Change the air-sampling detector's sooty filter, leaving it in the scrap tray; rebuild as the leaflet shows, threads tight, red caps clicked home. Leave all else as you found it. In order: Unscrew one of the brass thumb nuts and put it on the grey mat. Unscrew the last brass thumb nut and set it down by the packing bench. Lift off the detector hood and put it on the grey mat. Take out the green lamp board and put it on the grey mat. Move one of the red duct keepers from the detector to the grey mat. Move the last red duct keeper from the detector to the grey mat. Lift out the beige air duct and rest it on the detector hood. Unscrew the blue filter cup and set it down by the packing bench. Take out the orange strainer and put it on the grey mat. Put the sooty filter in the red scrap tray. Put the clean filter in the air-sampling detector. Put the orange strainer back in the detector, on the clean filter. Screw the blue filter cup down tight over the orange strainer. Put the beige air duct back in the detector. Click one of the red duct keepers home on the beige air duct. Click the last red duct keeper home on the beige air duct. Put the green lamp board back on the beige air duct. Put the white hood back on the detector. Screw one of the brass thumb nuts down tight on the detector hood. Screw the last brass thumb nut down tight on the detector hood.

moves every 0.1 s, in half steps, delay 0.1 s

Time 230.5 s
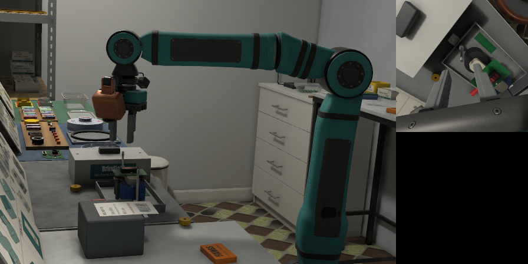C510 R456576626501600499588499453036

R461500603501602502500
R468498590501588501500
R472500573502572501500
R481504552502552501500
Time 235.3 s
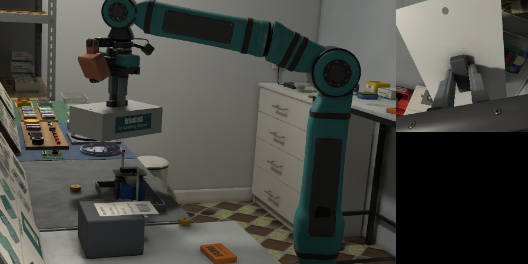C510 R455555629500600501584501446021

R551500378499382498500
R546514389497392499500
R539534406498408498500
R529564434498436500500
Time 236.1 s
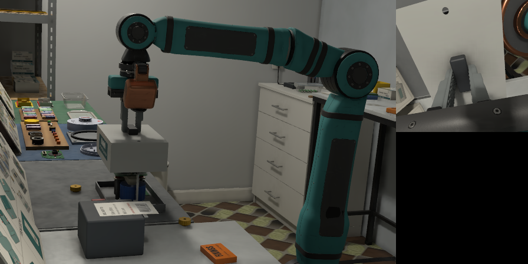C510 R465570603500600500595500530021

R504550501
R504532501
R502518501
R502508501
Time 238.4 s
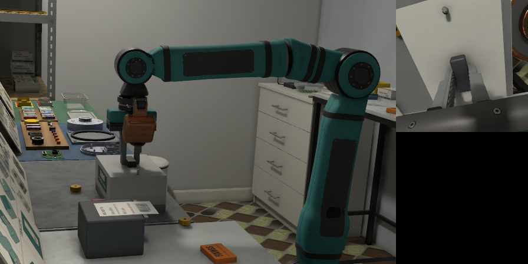C510 R465585603500600500595500530021

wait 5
R502498501500500500515
hold
hold
hold
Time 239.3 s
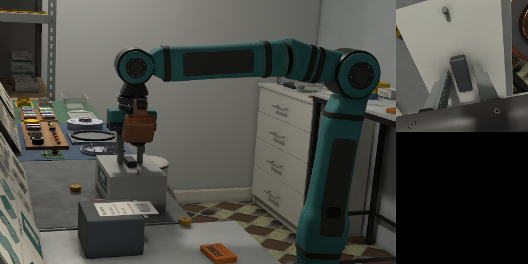C510 R465585603500600500595500530036

hold
R503498499
hold
hold
R502498501
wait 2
R502482501
R499466502500502500500
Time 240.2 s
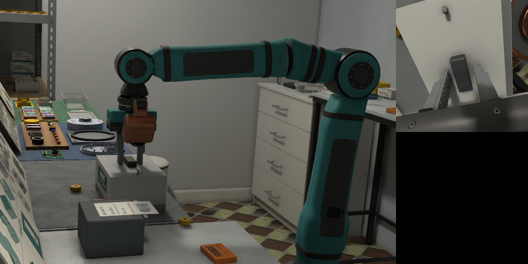C510 R465585603500600500595500530036

R492450504500508500500
R479448508500520500500
R454462515500538500500
R429480524500558500500
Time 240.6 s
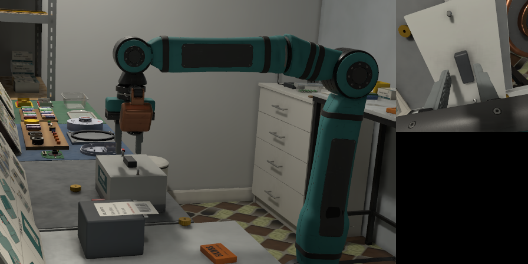C510 R462577604500600500598500521036

R405494533500576500500
R392500539500588500500
R387516540500592502500
R391534537500588502500
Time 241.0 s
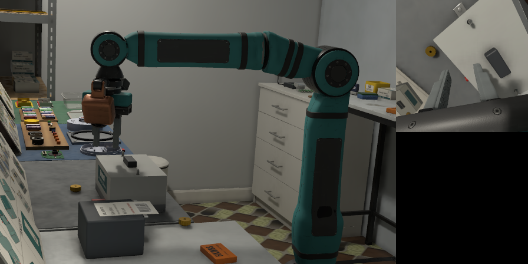C510 R445577609500600500597499475036

R411558531500574502500
R433574522501554502500
R462578513501532502500
R483572506501516502500
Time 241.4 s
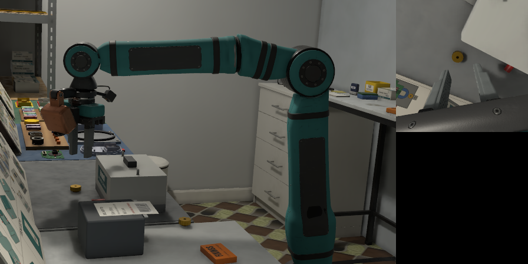C510 R432588614500600500582500443036

R495556503
R501542502
R500526500
R502516499500500500500
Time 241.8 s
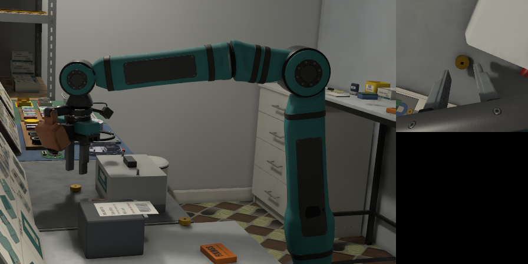C510 R431596614500600500581500441036

R502508499
hold
hold
hold
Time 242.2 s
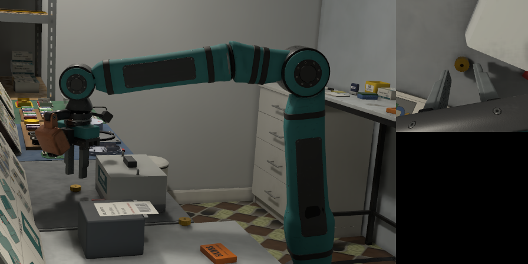C510 R431598614500600500581500441036

R500510500
R500522500
R500534500
R503536500
R503534500
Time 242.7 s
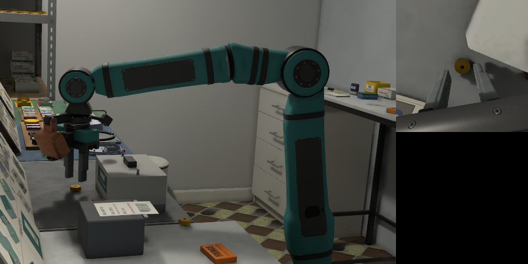C510 R431601614500600500581500441036

R503526500
R502518499
R502512499
hold
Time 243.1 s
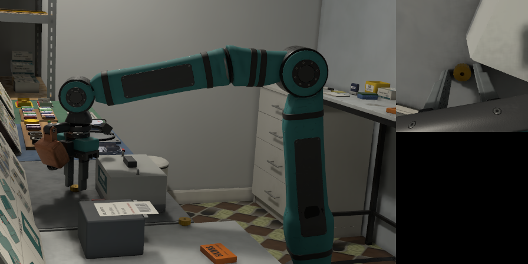C510 R431606614500600500581500441036

hold
hold
R501498502500500500464
hold
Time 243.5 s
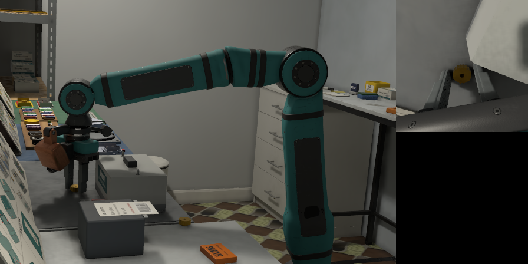C510 R431607614500600500581500441036

hold
hold
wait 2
R502480499
R502456499
